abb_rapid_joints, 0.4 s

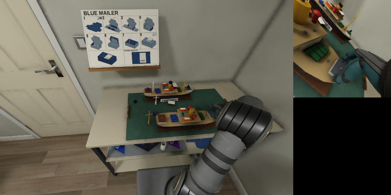R joints 38 23 -14 102 53 43 -87, 425 -299 83, 0 0 -100, 100 2 0, 43, tips 13 9 105, 18 65 105, 4 65 105. Torso joints 469. Base. Head -5 44. Camera 22 151 646, 72 -6 -69, -8 -100 0
MoveAbsJ [38.5,22.9,-14.0,102.1,53.2,43.2,-87.5], vmax, fine, tool0;
g_MoveTo 43.5;
Set_thumb [12.7,8.7,104.6];
Set_index [17.8,64.5,105.4];
Set_middle [3.6,65.0,105.0];
Set_torso [468.6];
Set_base [0.0,0.0,0.0];
Set_head [-4.7,43.5];

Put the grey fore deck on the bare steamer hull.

MoveAbsJ [38.4,22.8,-13.9,102.3,53.2,43.1,-87.5], vmax, fine, tool0;
g_MoveTo 43.6;
Set_thumb [12.4,7.6,104.6];
Set_index [17.6,65.6,105.4];
Set_middle [3.5,66.2,105.2];
Set_base [0.0,-0.1,0.0];
